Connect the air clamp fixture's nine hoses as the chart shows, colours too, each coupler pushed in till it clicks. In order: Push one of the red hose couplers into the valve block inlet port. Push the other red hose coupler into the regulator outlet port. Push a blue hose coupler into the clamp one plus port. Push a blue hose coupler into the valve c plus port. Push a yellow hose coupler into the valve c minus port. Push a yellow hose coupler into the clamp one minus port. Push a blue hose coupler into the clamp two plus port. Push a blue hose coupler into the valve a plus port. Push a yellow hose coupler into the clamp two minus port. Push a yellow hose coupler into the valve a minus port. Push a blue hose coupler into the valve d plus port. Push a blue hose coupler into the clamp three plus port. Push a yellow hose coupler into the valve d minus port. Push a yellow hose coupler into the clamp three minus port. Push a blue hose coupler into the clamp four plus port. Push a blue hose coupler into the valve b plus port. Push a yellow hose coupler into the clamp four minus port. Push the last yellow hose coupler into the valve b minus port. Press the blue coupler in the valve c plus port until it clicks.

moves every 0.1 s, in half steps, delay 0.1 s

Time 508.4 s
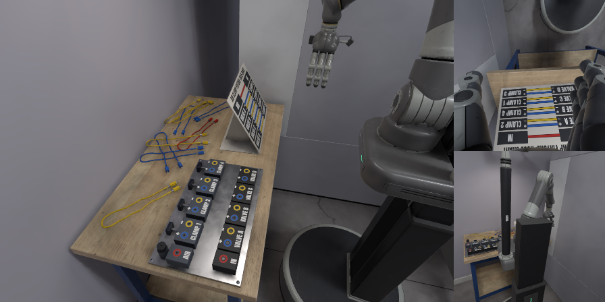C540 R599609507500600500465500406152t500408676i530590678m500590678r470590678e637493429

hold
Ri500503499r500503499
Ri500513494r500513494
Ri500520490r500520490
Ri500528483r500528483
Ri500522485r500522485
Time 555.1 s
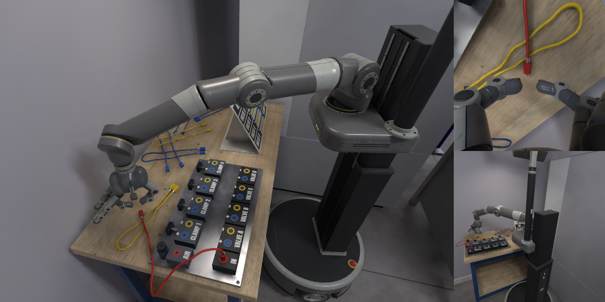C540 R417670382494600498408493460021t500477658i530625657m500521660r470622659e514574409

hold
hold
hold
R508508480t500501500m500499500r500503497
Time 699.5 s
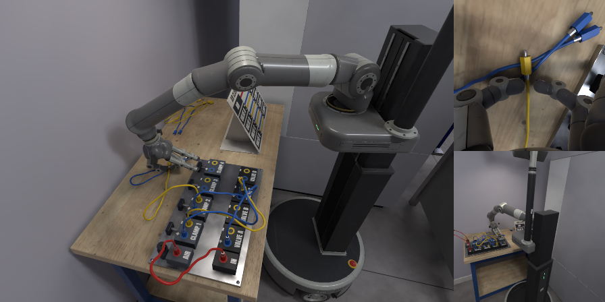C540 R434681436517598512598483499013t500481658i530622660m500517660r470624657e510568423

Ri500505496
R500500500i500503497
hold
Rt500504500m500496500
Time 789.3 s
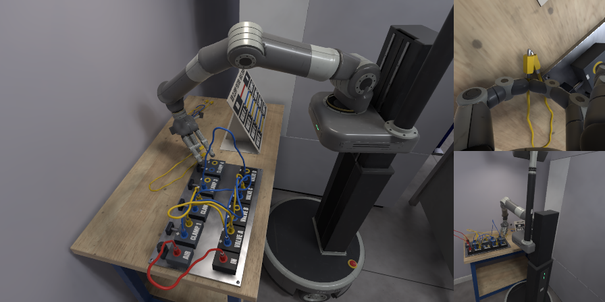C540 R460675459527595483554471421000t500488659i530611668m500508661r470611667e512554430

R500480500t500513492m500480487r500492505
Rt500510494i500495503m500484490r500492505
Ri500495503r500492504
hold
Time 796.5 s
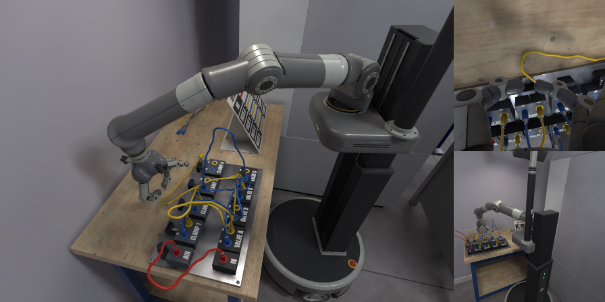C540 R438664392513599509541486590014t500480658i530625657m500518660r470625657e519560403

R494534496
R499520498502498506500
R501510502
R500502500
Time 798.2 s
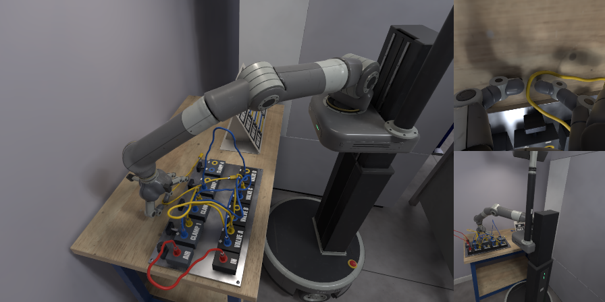C540 R437683391505599513538486591014t500480658i530625657m500518660r470625657e520569397

hold
Rt500505500m500495500
hold
Rm500495500
Rt500504500m500495500
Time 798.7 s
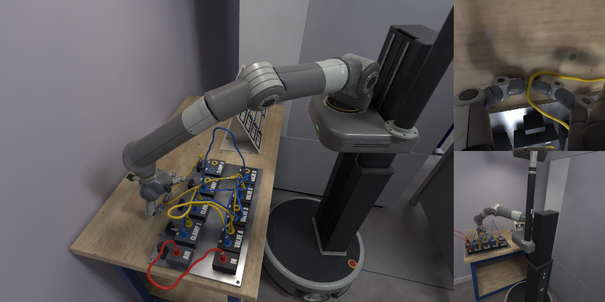C540 R437683391505599513538486591007t500484658i530625657m500514660r470625657e520569397

Rt500504500m500495500
Rt500504500m500494500
Rt500505499m500494499
Rt500504497i500499501m500493496r500499501
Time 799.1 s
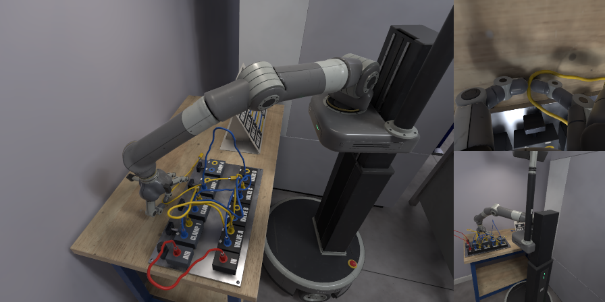C540 R437683391505599513538486591003t500485659i530625657m500512662r470625657e520569397

Rt500511493i500496503m500482489r500495505
Rt500517489i500492506m500474481r500493506
Rt500518488i500492506m500473480r500493506
Ri500492506r500492506
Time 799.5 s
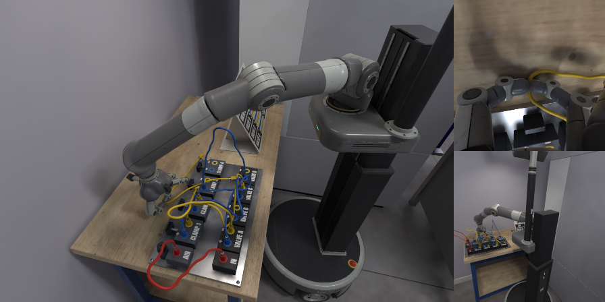C540 R437683391505599513538486591000t500489657i530619662m500508659r470619662e520569397

Rt500515490i500492506m500475482r500492506
Ri500492505r500492506
Ri500492505r500492505
Ri500492505r500492505
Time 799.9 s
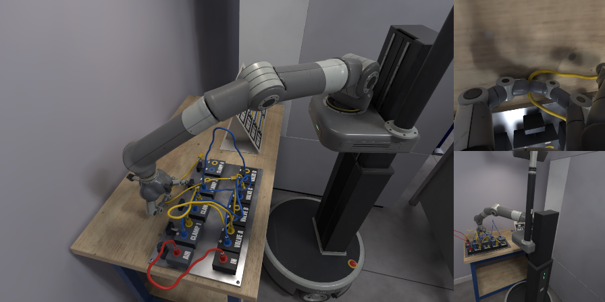C540 R437683392505599513538486591000t500489657i530609668m500507659r470611668e520569397

R499496498t500514491i500492505m500477484r500492505
R499490498i500492505m500476484r500492505
R500476500t500515490i500492504m500475482
R499460503t500512492i500494503m500479486r500495503
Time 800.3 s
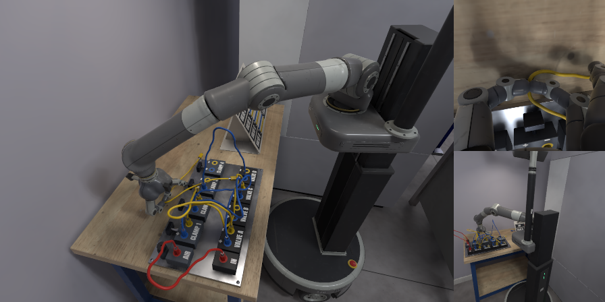C540 R437681391506599513538486591000t500489657i530600674m500507659r470603673e520569397

R498442505t500509494i500495502m500483490r500496502
R498426507t500510494i500496502m500482489r500498501
R498418513t500511493i500498501m500481488
R496414520t500513492m500478486r500499500
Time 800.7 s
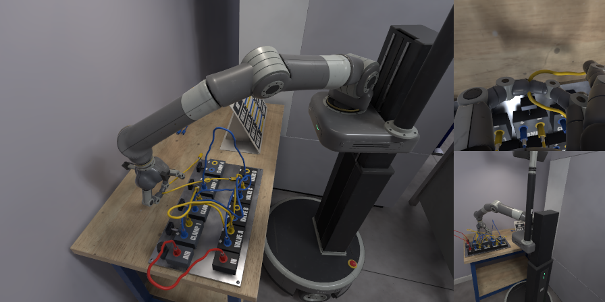C540 R436667393505599512538487591000t500489657i530594677m500508659r470599675e522560397

R499414528502500499500t500514490m500476483
R500416538t500516490m500474482
R502416544i500501499r500498501
R502416548r500497501
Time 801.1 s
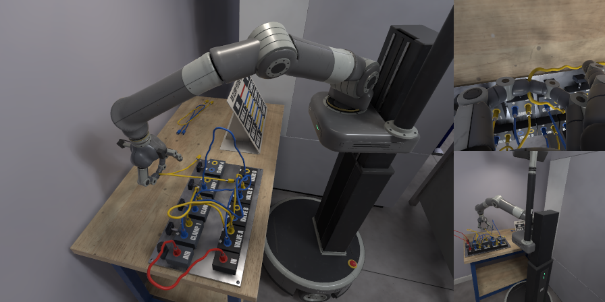C540 R436649399505599513538486591000t500489657i530594677m500507659r470598675e525548400

R502418548e511450532
R502418548
R502420550r500499500
R502422550499498498500
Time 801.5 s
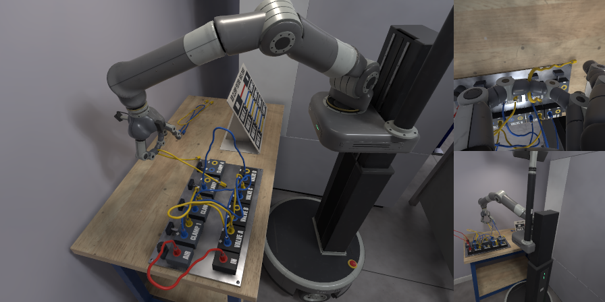C540 R437630410505599513538486591000t500489657i530595676m500507659r470595676e528536406

R501428552497496499500
R499436553496494501500
R498442556496490501500
R500444555496490501500
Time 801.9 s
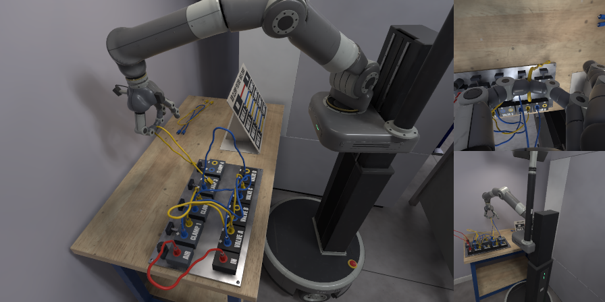C540 R437615422503599511535489593000t500489657i530595676m500507659r470594676e531528412

R497444554496490501500
R497446554496490499500
R497450554496492499500
R497458554498494501500
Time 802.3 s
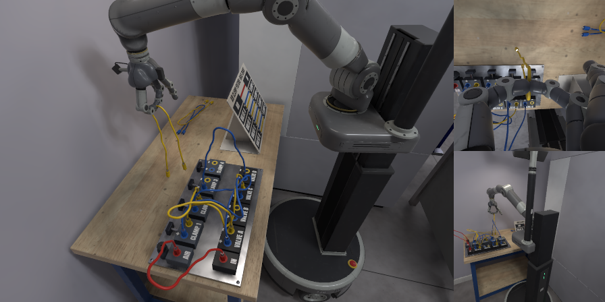C540 R436603434502600508527492596000t500489657i530595676m500507659r470594676e533522420

R497462552
R498468549
R497472546
R498474543
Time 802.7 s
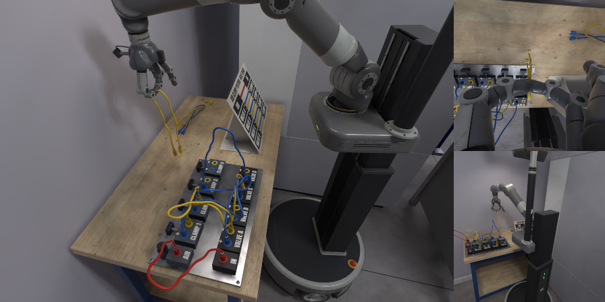C540 R436595445501600507525493596000t500489657i530595676m500507659r470594676e533520426

R500478536
R498484526
R499492515
hold
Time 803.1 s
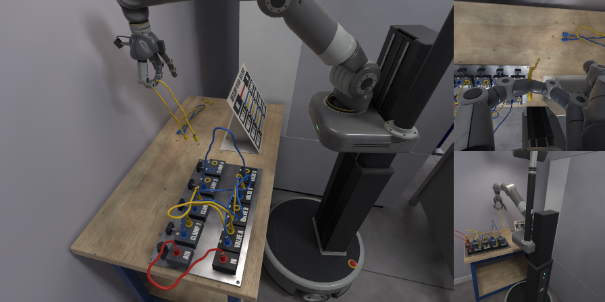C540 R435590452501600507526493596000t500489657i530595676m500507659r470594676e532520430

hold
hold
R500500500
hold
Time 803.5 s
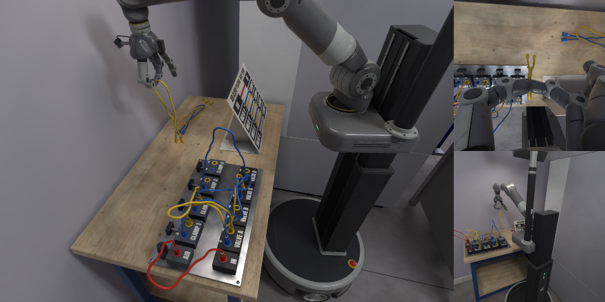C540 R435590452501600507525493596000t500489657i530595676m500507659r470594676e532520431

hold
hold
hold
hold
